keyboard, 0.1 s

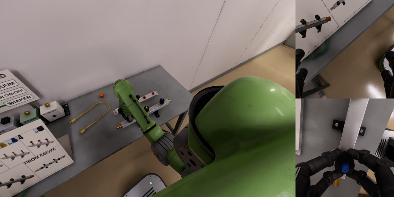R -109 652 368, 0 100 0, 73 0 -68, 6, tips 19 -11 145, 18 11 145, -18 8 144, -18 -9 145. L -533 653 -84, -3 79 61, 97 18 -19, 126, tips 18 74 147, 18 -74 147, -18 -74 147, -18 74 147. Base. Head -37 52. Camera 761, 0 79 62, 100 0 0

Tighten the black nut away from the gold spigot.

R> e11 x6 middle 0 -2 -1 ring 0 1 -1
